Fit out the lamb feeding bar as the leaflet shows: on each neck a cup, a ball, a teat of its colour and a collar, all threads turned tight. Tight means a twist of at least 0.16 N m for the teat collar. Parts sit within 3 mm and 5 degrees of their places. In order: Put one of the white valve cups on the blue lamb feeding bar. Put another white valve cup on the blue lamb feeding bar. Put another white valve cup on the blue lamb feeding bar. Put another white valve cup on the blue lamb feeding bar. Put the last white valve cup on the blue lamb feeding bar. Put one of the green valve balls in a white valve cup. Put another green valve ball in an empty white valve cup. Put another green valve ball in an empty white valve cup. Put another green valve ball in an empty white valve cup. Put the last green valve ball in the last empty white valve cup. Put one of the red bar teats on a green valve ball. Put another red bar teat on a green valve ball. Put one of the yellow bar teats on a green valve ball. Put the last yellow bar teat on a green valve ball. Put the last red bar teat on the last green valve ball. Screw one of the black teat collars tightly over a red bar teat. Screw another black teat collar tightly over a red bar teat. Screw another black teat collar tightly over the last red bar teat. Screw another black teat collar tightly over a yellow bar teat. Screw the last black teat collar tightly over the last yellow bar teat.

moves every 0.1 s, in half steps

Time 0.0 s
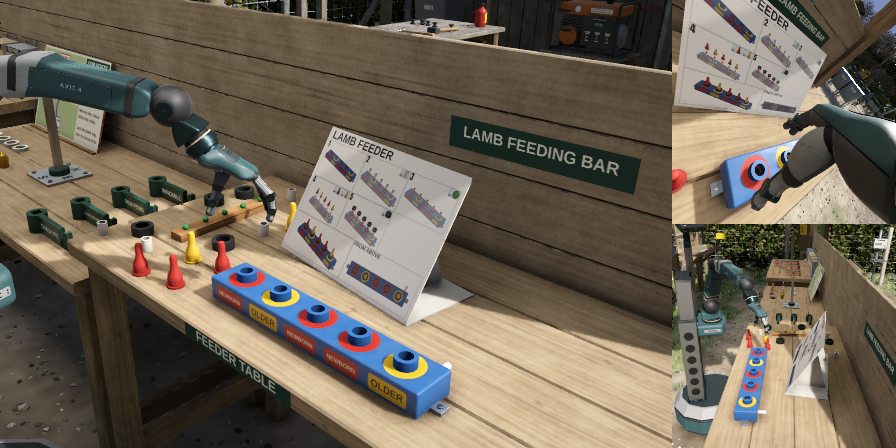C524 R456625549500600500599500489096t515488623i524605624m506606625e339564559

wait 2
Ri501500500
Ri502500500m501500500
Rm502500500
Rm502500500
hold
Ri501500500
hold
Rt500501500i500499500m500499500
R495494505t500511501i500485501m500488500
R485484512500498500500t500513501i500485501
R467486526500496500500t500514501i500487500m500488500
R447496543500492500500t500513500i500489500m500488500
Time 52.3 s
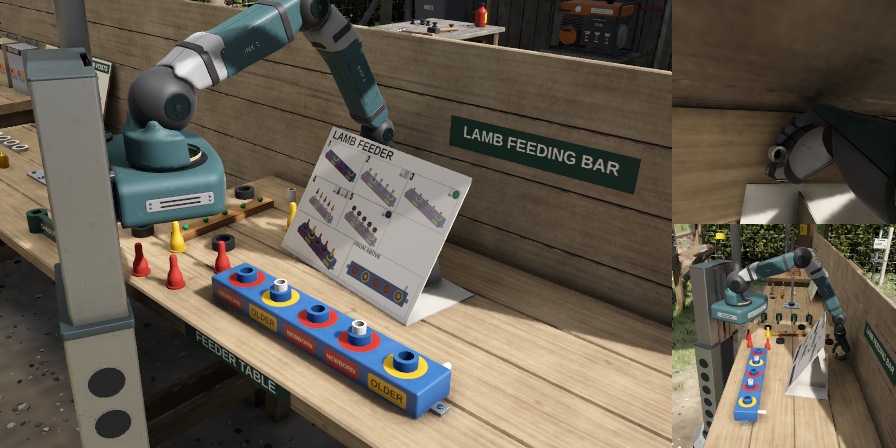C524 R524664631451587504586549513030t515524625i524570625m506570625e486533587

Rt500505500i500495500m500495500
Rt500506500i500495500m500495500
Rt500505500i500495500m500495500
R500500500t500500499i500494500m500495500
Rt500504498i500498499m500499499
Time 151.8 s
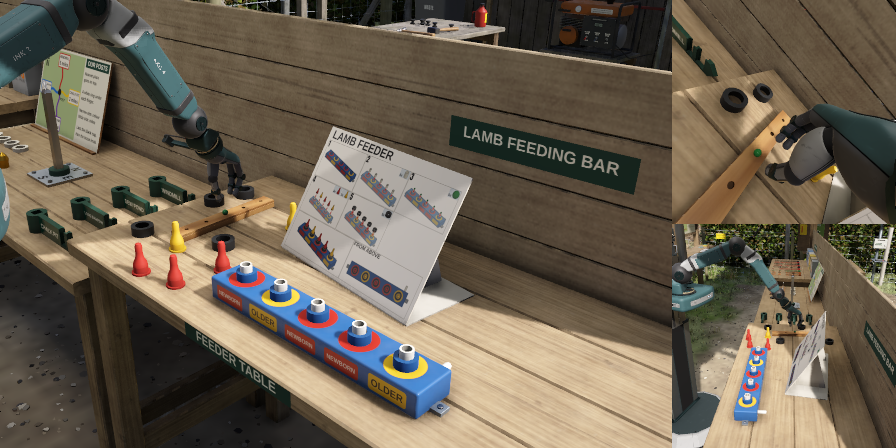C524 R435650636500600499557501582034t515522625i524572625m507571626e388530562

R485536526502496500500
R491526511
R496514502
hold
hold
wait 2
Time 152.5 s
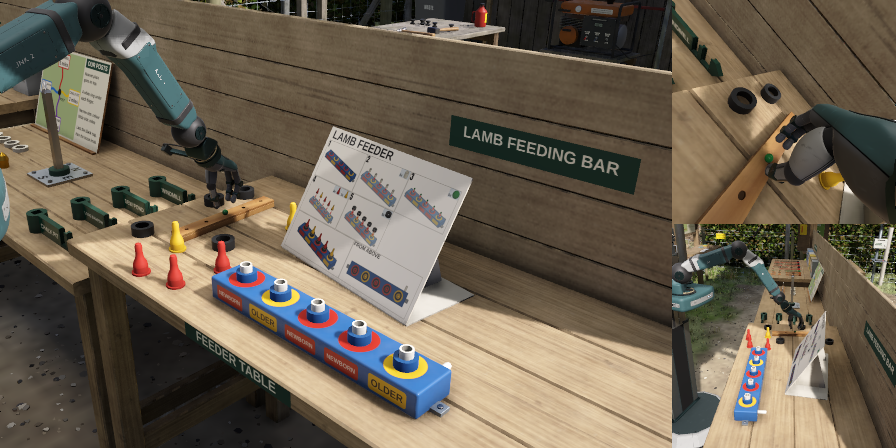C524 R433655638500600500556500583034t515522625i524572625m507571626e388536565

hold
hold
R502514502t500507500i500495500m500494500
R504530501
R504532501t500506500i500495500m500494500
R502522500t500505500i500495500m500494500
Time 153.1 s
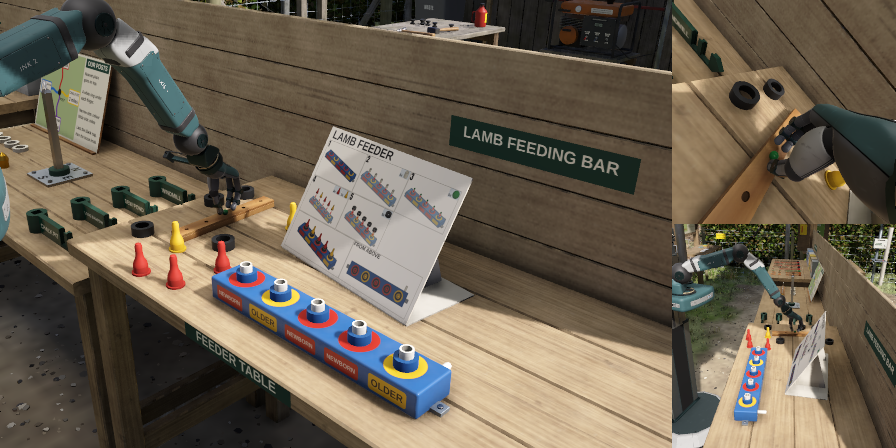C524 R434660639500600500556500583022t515529625i524567625m507565626e389539566

R500512498t500505500i500495500m500494500
Rt500505500i500495500m500494500
Rt500505500i499495500m500494500
R500500500t500505500i499495500
Rt500501500i500497500m500499500
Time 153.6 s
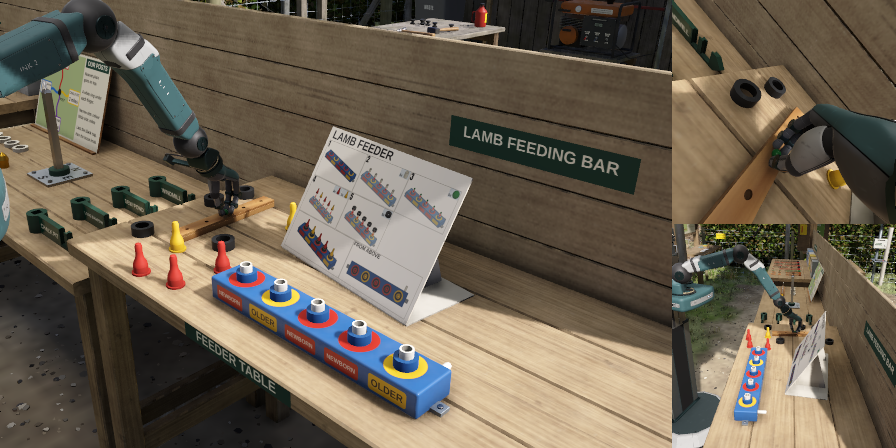C524 R434661639500600500556500583009t515535625i524559626m507557626e389541566

Rt500503499i500500499m500499499
hold
Rt500505499i500498500m500496499
hold
hold
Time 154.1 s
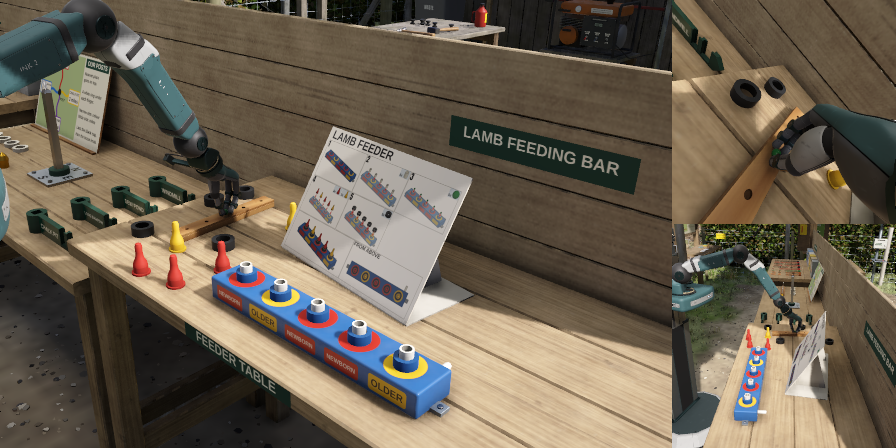C524 R434661639500600500556500583007t515535625i524559626m507557626e389541566

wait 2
Rt500504499m499498499
Ri499499499
Rt500503499
hold
Rt500504499
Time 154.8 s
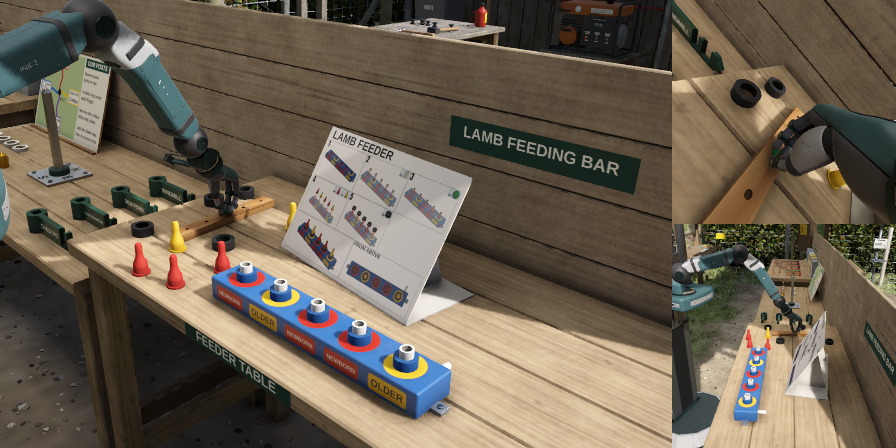C524 R434661639500600500556500583007t515535625i524559625m506556626e389541566

hold
hold
R500482498i500498500
R503464494
R511450472500504500500
R520448447500508500500
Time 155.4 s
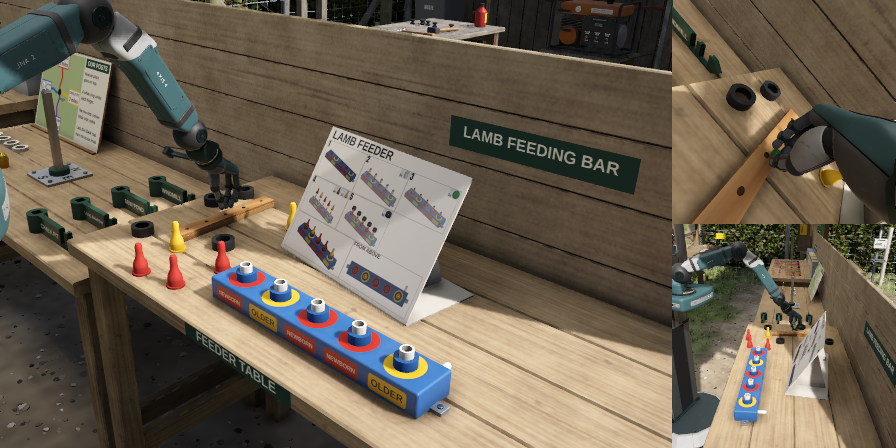C524 R435655636500600500557500582007t515536625i524559626m506556626e389535564

R527452426500512500500
R533462409500514500500
R536470403500516500500
R538476401498518502500
R540478398498518502500
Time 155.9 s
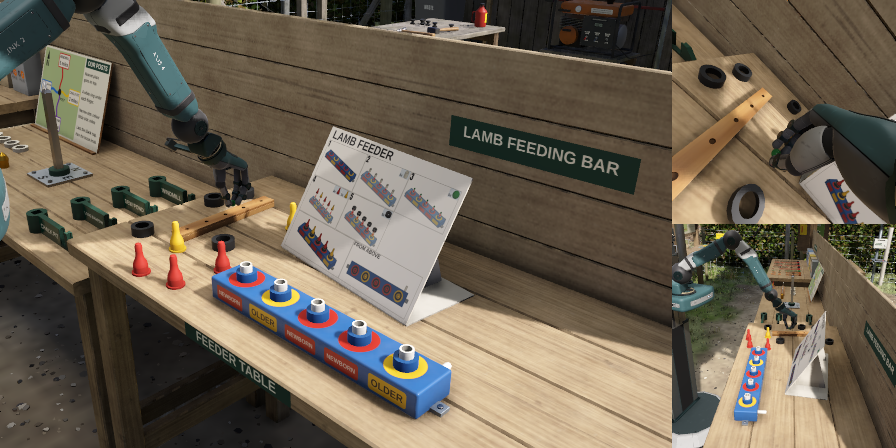C524 R443645613500600500568500574007t515536625i524559626m506556626e392521552

R540480396498518500500
R540484396500520500500
R540486396500520500500
R542486396498520500500
R542486396498520500500
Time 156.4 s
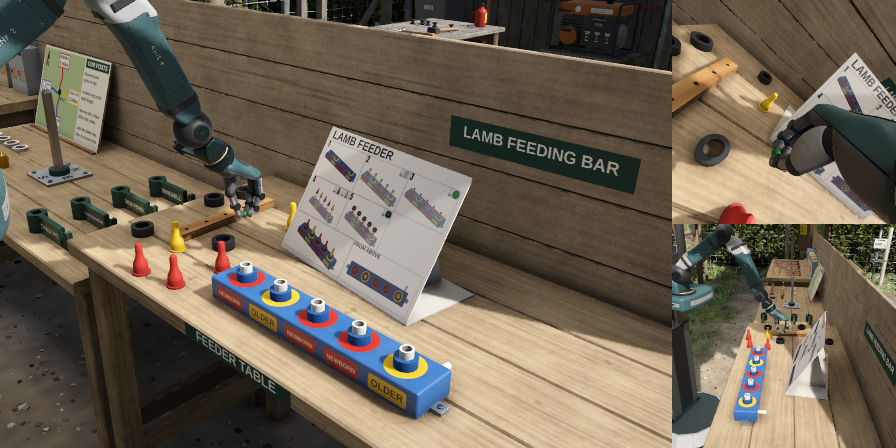C524 R453641587500600500580500560007t515536625i524559626m506556626e396513539

R539486394500522500500
R539486394500522500500
R539486394498522500500
R541488394498522500500
R539492392500524500500
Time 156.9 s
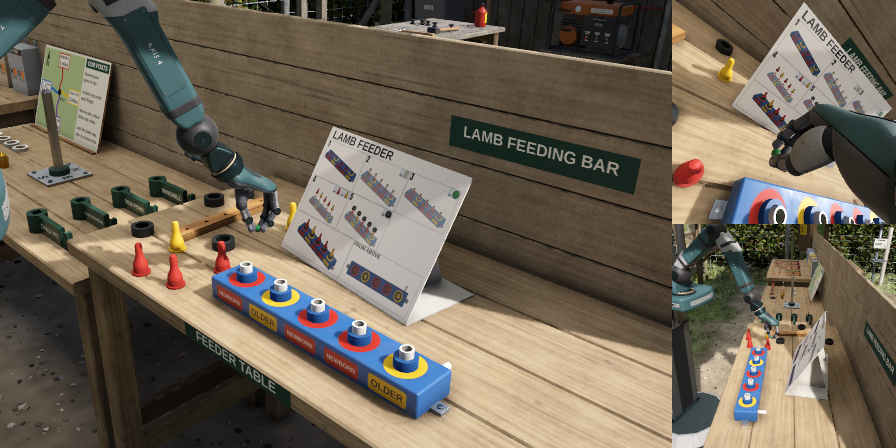C524 R463637560500600500590500543007t515536625i524559626m506556626e399508525

R539492392500524500500
R539496394500524500500
R540502396498522500500
R535512405498520500500
R528520418500518500500
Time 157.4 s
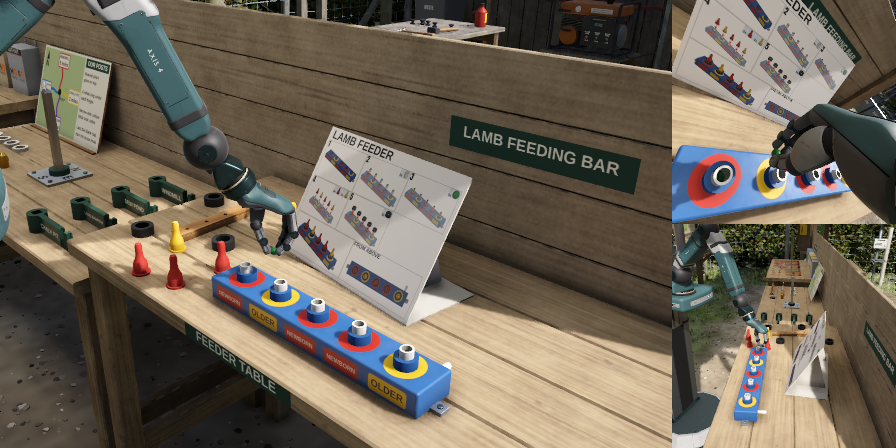C524 R473637534499600500597501523007t515536625i524559626m506556626e403508513

R521530441500512498500
R514536464500506498500
R506534483
R501526494
R500514498500500500500
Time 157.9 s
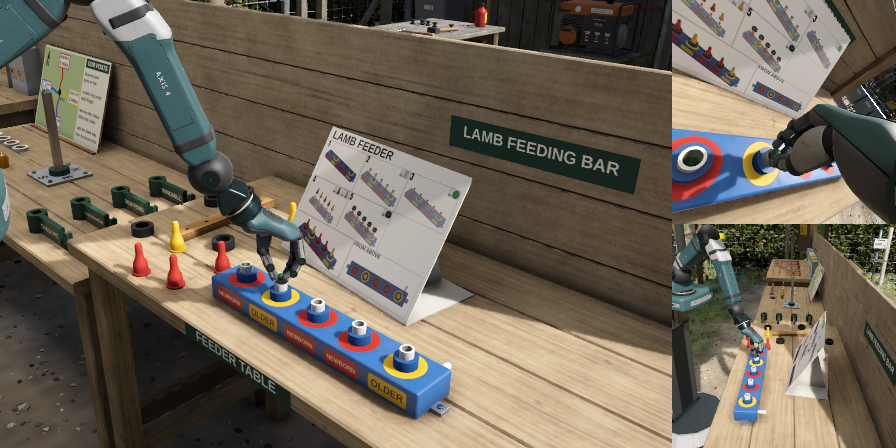C524 R476645525500600500599500516007t515536625i524559626m506556626e409514510

hold
hold
hold
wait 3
Rt500502500m500499500
Rt501500500i500499500m500499500
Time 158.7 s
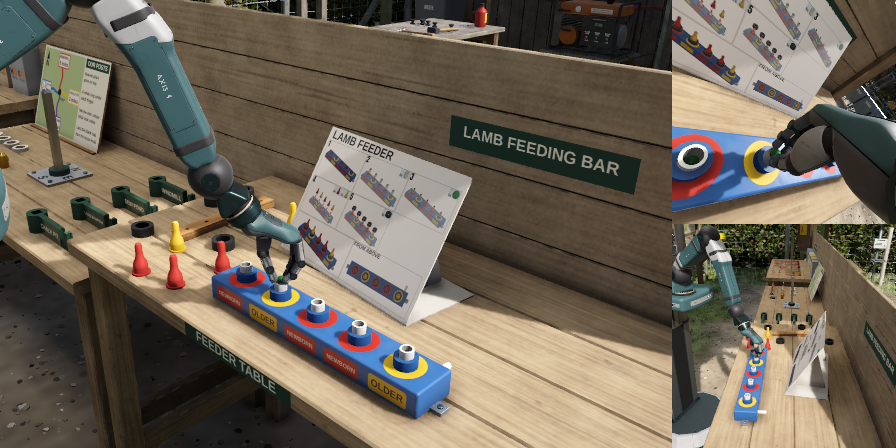C524 R476646525500600500599500516007t515535625i524559626m506556626e410514510

Rt500498500i500502500m500502500
Rt500496500i500505500m500505500
Rt500493500i500507500m500509500
Rt500495500i500504500m500507500
Rt500498499i500501499
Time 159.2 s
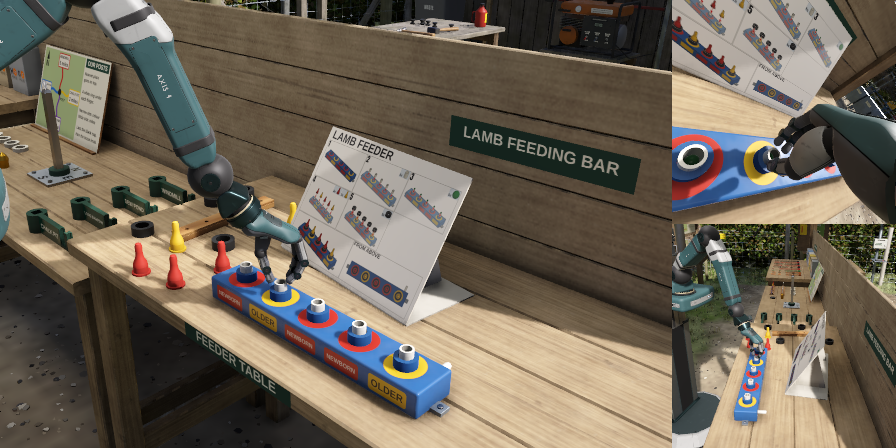C524 R476646525500600500599500516021t515529625i524565626m506564626e410514510

Rm500500499
Ri500499500
hold
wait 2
R500484500t500488500i500512500m500513501
R497468504500498500500t500477500i500523500m500523501
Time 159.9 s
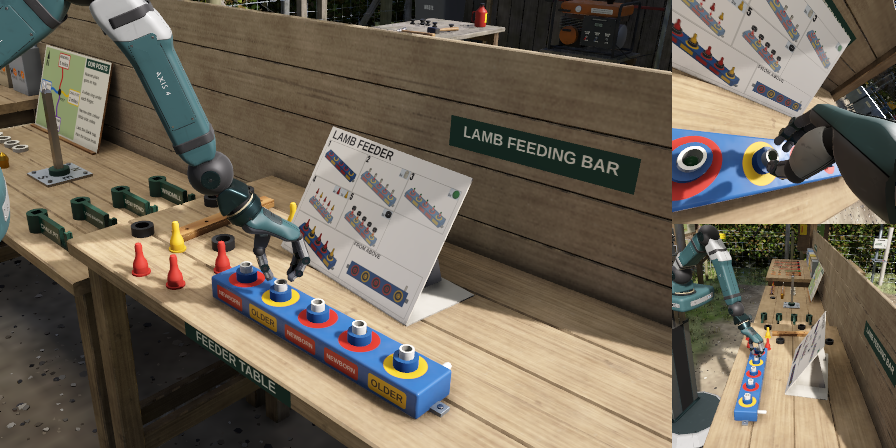C524 R476643525500600500599500516032t515524624i524570626m506571626e409513510

R483462524500494500500t500480500
R467468546500490500500
R450478569500484500500
R440488584500478500500
R435496593500476500500
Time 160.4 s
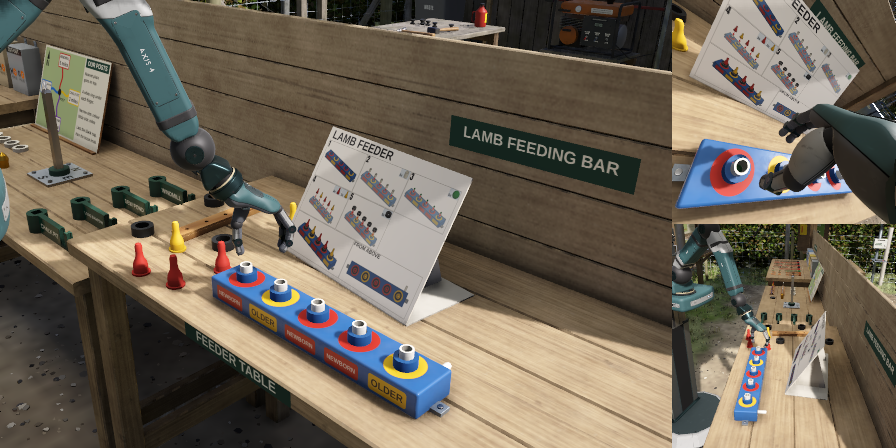C524 R465637541501600500595499530064t515507624i524587626m506586626e401506516

R433502595500476502500
R435506595500476502500
R435508593500476500500
R437514590500476500500
R442518584500478502500
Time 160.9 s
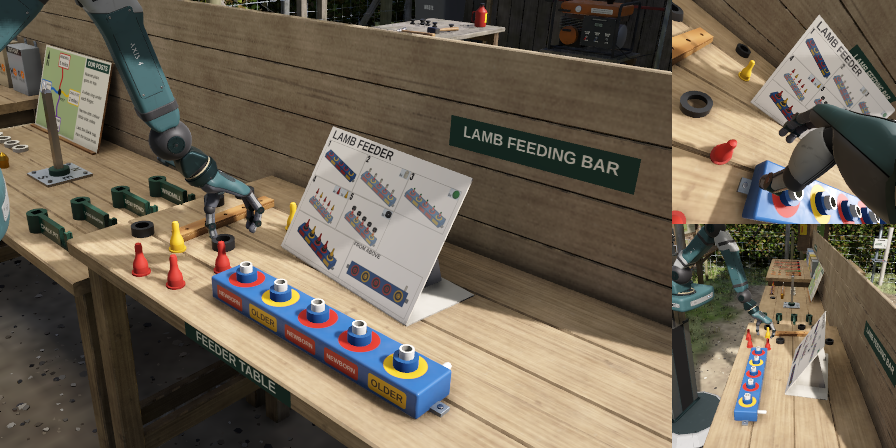C524 R448640564500600499586500551064t515507624i524587626m506586626e395506528

R452522570500482502500
R462522553502486500500
R476524533502492500500
R486520518500496500500
R495512507
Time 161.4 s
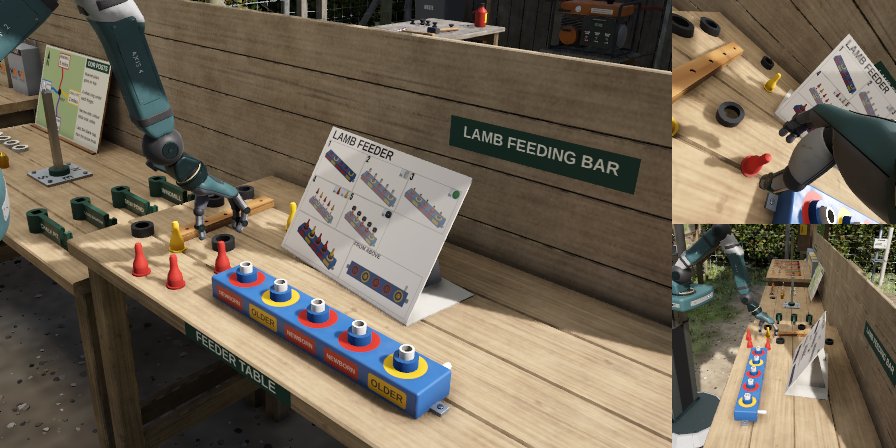C524 R441645573500600500581500558064t515507624i524587626m506586626e395510536

R498504502
hold
hold
hold
R500516500t500506500i500496500m500495500
R498534500500500500500
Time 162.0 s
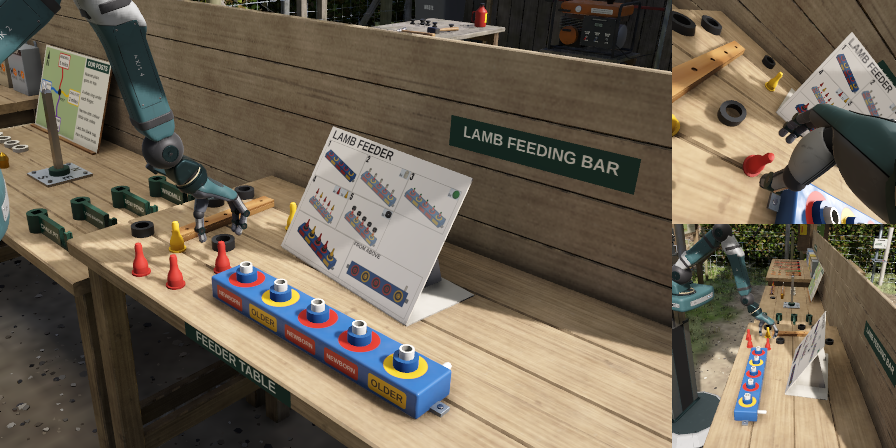C524 R441648574500600500581500558060t515510624i524585626m506584626e396511537

R500554502i500496500m500495500
R500564502t500504500i500496500m500494500
R500562500t500504500i500495500m500494500
R500550500t500504500i500495500m500494500
R500534500t500504500i500495500m500494500
